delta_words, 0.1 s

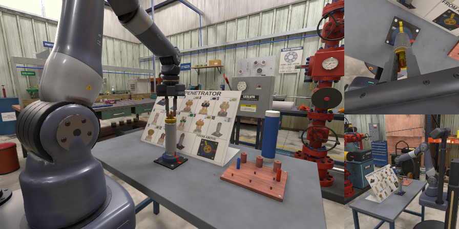R -5 115 650, 0 100 0, 100 0 3, 17. Base. Camera 319, 0 18 98, 100 1 0

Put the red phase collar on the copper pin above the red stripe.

R up 5 away 1 tipaway 0 open 8 B500500500
